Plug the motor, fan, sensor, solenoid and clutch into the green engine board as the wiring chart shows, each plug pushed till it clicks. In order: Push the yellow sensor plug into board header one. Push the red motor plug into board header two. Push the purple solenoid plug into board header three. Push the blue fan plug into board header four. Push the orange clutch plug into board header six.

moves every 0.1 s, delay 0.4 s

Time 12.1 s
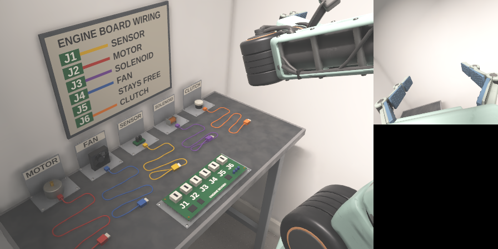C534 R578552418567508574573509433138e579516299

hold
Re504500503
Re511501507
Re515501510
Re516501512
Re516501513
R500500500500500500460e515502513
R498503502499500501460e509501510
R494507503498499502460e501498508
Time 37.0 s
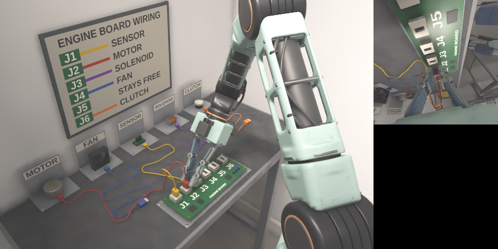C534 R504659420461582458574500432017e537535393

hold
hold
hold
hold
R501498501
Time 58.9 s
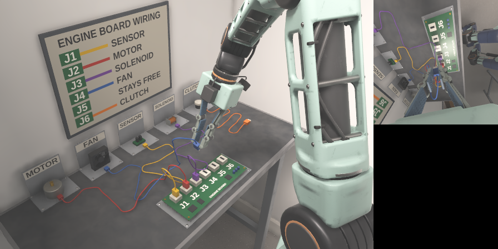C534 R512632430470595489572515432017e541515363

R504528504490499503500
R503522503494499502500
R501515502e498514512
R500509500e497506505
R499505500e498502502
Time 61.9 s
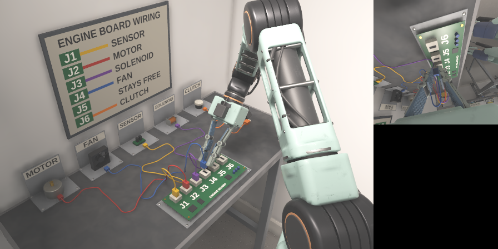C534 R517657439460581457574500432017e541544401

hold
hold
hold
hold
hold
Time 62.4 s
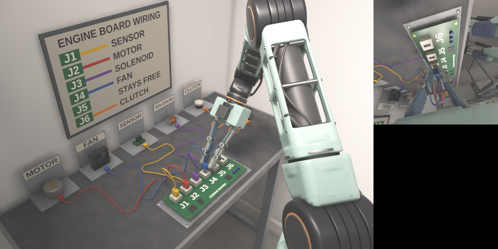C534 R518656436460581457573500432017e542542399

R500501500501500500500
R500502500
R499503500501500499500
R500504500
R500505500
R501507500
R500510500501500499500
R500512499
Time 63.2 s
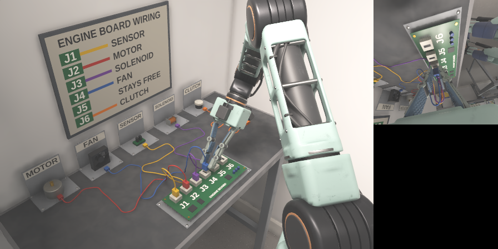C534 R518657436460582458574501432017e541541399

R500514499502500498500
R500516499
hold
hold
R500507500500500498500
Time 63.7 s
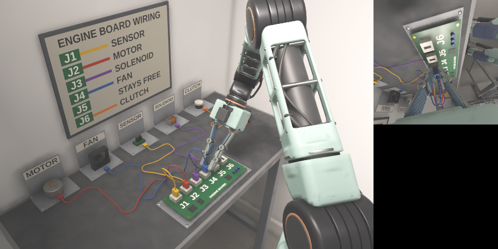C534 R518658436460582458574501432017e541542400

R500503500500500499500
R500500500
R500498500
hold
hold
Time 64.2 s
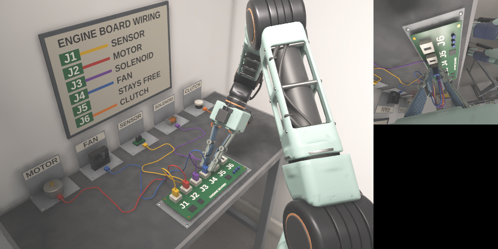C534 R518659436460582458574501432017e541543400

hold
R500498500499500500523
hold
hold
hold
hold
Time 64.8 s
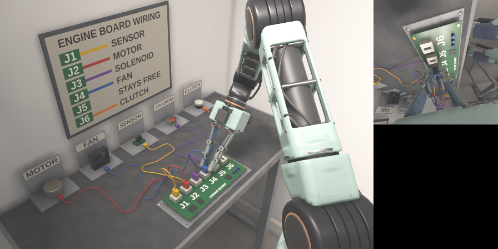C534 R518659436461582458574501432017e541542400

hold
R501498501501500500500
R503494503
R506489506503501499500
R509485510506501497500
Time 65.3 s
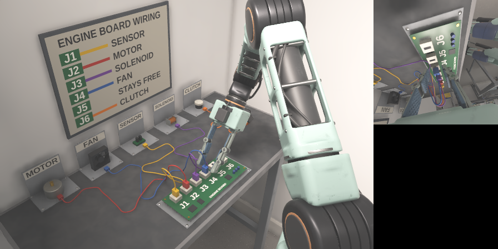C534 R518659436461582458574500432040e541542400

R512483514510501495500e496483485
R513485518513501494500
R512489520515501493500
R512493521515501492500
R512496522516502492500
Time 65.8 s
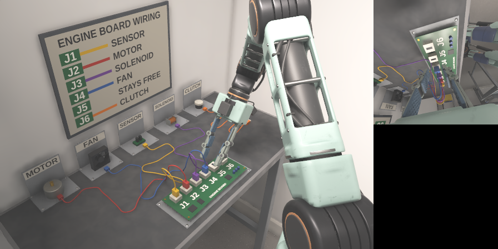C534 R521653439463586464573503432040e542539397

R512498523517502492500
R512499522516501493500
R511500523516501493500
R512500523516502492500
R512500523517502492500
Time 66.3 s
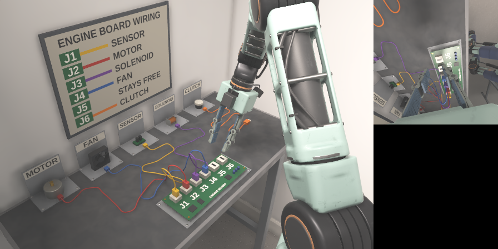C534 R527649451474596491572513432040e540530387

R512500523516501491500
R512500523515502491500
R511501524514502489500
R511501524512503487500
R510501524510503486500e461514501
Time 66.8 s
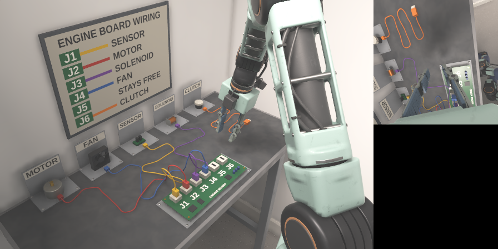C534 R534649463487597521573524436040e538525381

R510501524509504485500
R511501525509504484500
R510501525508504484500
R510502525508504484500
R510503525509504483500
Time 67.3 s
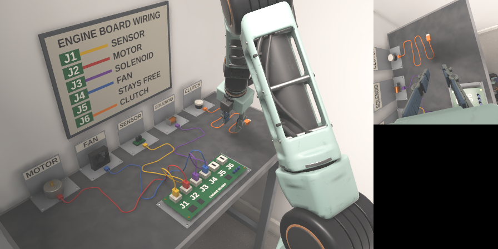C534 R540649476509590543575522438040e527528380

R511506524509504483500
R511510523508504484500
R511514520508504485500
R510517516507503487500
R508516511505502491500
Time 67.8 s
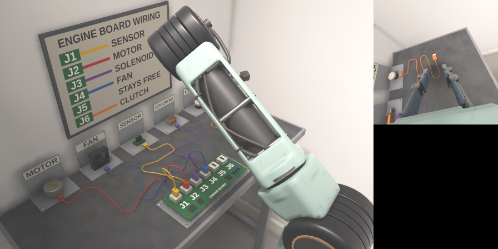C534 R545650490537575554575510435040e501546381

R506513507503501495500
R504508503
R501504501501500499500
hold
hold
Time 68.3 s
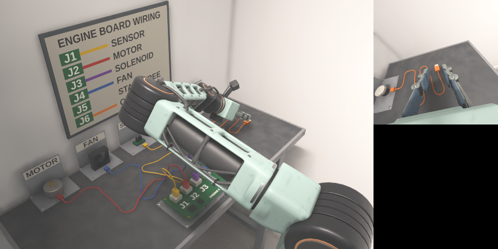C534 R550657499555559559573501431040e485576382

hold
hold
R503505502499500500483
R505510504499499500500
R508514506500498500500
R508514507500498500500
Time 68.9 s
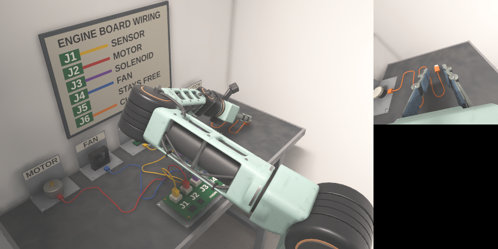C534 R550659499556557560573501431040e484581383

R509512508
R508509508
R506506506
R503503504
R501501502
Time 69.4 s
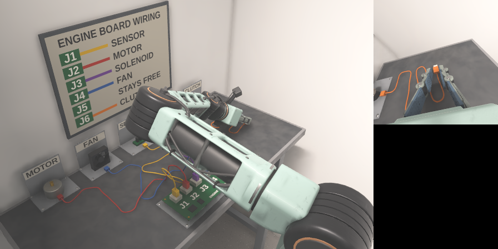C534 R554665502555558561574500433023e486584386

hold
hold
R501500500500500500477
hold
R500500500
hold
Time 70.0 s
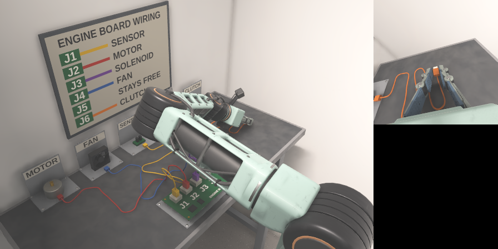C534 R556667505554558561574501433023e488586390

hold
hold
hold
hold
R500496499499499501500
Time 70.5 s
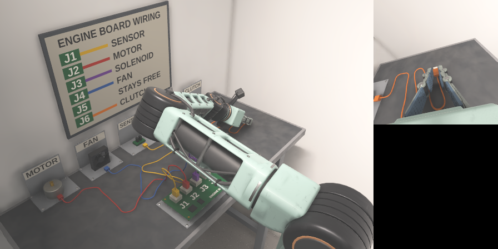C534 R556667505554558561574501433017e488586390

R499490498498499503500
R499482495497499507500e514460503
R499476493495498510500e525443503
R499471490493497513500e539430503
R498471488491497516500e551427501
R495472485491496517500
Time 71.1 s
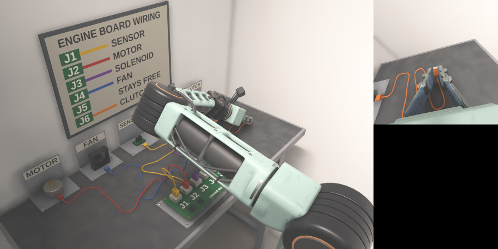C534 R556665504553559561575501434017e490582390

R494477482491496517500
R492483479491496516500
R491488477491496516500
R490493475491496517500
R489496474490497516500
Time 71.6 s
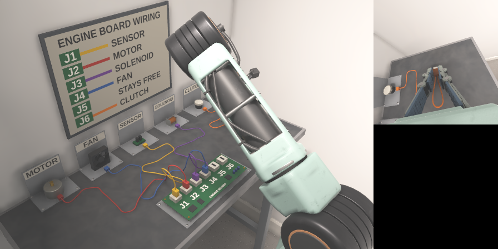C534 R555651498533577554577511437017e510548390

R489498475488497514500
R488499476487498513500
R488499476485499511500
R488499476484499510500
R488500477483499509500
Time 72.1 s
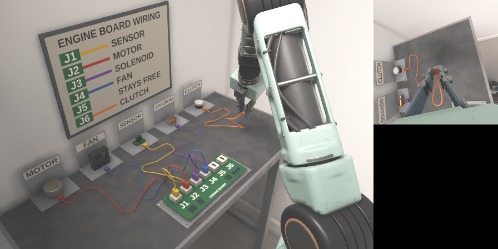C534 R550644486506591542576523439017e536529386

R488501477483499509500e504511512
R488501478483499508500
R487501478483498508500
R488501478483498508500
R489503478483499508500
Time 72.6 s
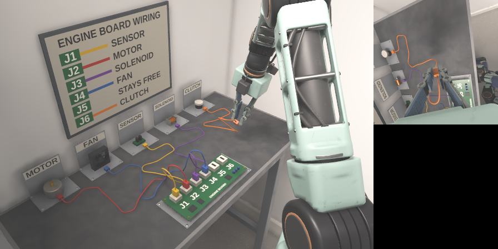C534 R543643473486598516573521435017e545529387

R488506478483499508500
R489509479483499508500
R490513482485499508500
R492518486486499507500
R494519491490499505500
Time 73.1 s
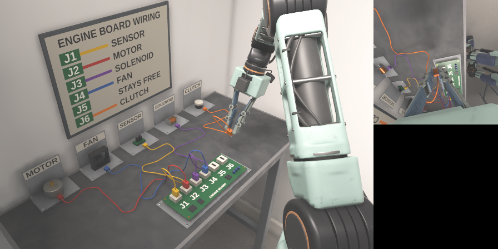C534 R537644461472595484573510432017e547536395

R497518495494500503500
R499513497497500502500
R500509499
R500506500
R500503500
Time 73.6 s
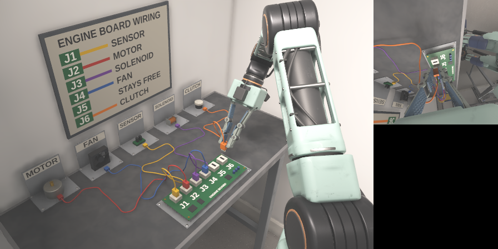C534 R533650452462584461574502432017e550548405

hold
hold
hold
hold
hold
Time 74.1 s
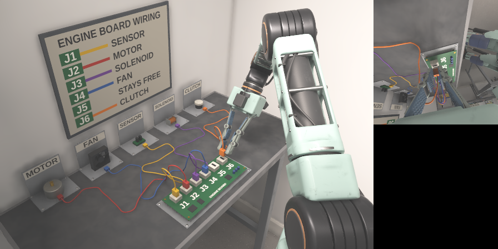C534 R532656451460581457574501432017e551552407

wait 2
R500502500
R500504500500500499500
R500504500
R500504500
R500505500
R500508500
R500510500501500499500
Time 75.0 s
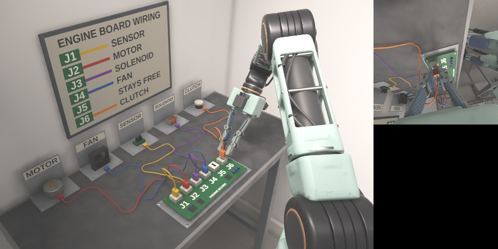C534 R532657451461582458574500432017e551552407

R500512500
R500514500501500498500
R500513500
hold
hold
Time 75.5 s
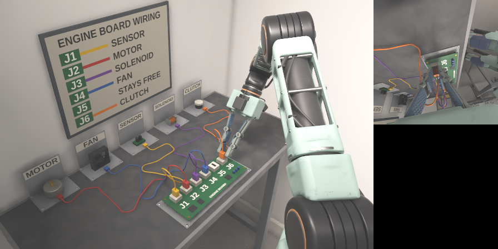C534 R532659451461582458574500432017e551553408

R500508500501501499500
R500503500500501499500
R500501500
R500499500
R500498500
hold
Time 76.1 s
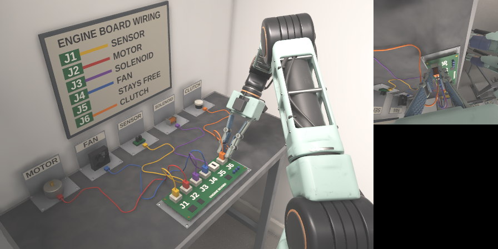C534 R532659451460581457574500432017e551554409

hold
R500499500500500500523
hold
R500499500
hold
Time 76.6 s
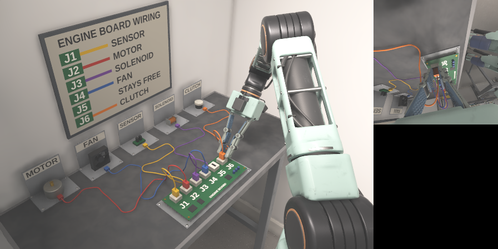C534 R532659451461582458573500432017e551553408

hold
hold
R501498501
R503494503e498500501
R506488505501500500500
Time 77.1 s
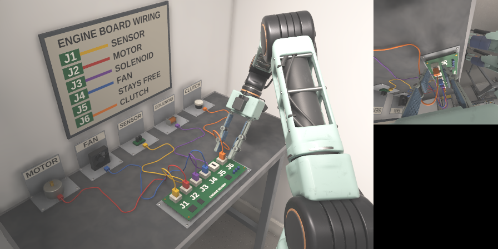C534 R532659451461582458573500432040e551553408

R509481506503500499500
R512476507506501496520
R513473505510502494500
R512474501512503494500
R513475498513503493500
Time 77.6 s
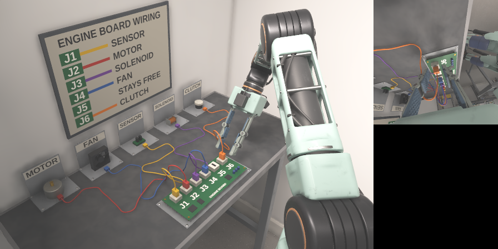C534 R534655453461582459573501432040e550552408

R513476496514503492500
R512477494514503492500
R512478494513502493500
R511481495512502493500
R508485496509502495500
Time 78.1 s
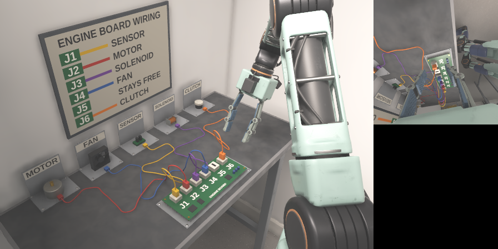C534 R541641454469593479570507429060e550536395

R505490497506501496500
R503495499503500498500
R501498499501500499500
hold
hold
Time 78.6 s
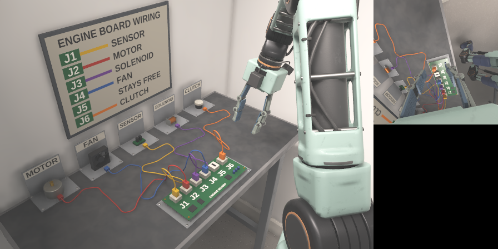C534 R546631451479598501568515429060e549520376

hold
hold
hold
hold
hold
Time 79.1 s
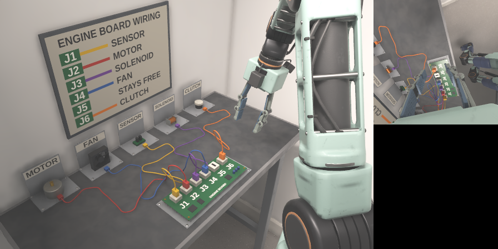C534 R547630451481598503569516429060e548518373

hold
hold
hold
hold
hold
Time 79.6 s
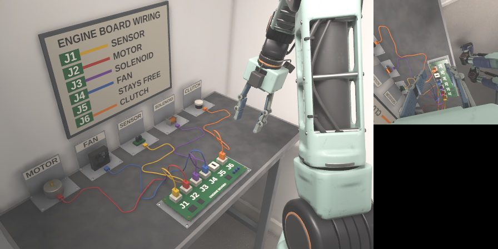C534 R547630451481598503569516429060e548519373

done
